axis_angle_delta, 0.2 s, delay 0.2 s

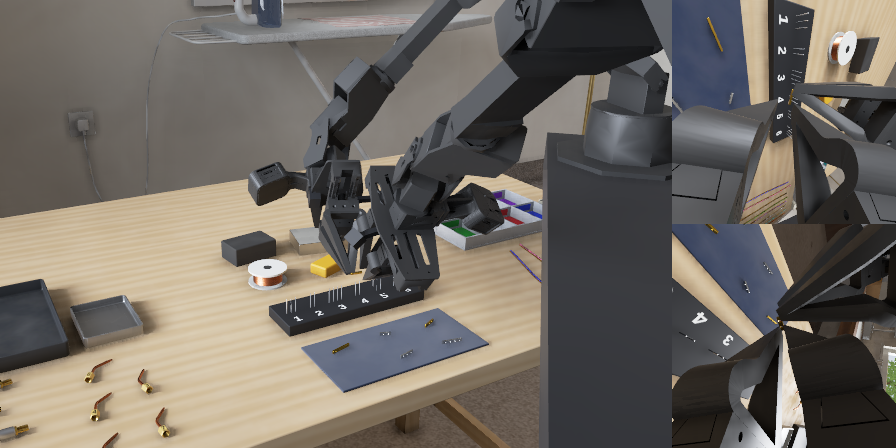R 405 -84 81, -31 74 -59, -27 53 81, 3. L 374 -79 83, 40 -41 -82, 42 -71 56, 14. Camera 214 667 444, 24 -90 -37, -96 -27 1

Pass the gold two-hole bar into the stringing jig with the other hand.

right position: 0.8 -0.8 0.5; rotation: -0.71 -0.69 0.16 12.3; gripper: 0.0
left position: -1.5 0.6 2.1; rotation: 0.05 -0.50 0.86 0.9
